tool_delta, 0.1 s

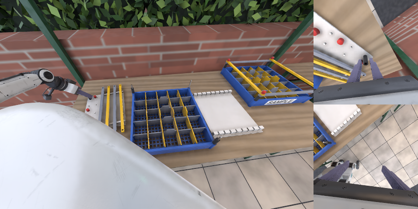R 463 255 -44, -1 100 0, 79 1 -61, 128. L -471 510 508, 17 89 42, -92 0 38, 30. Base. Head 33 50. Camera 550, 0 77 64, 100 0 0

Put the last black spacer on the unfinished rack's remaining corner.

R500500500 L500500500500500500470 B500500500
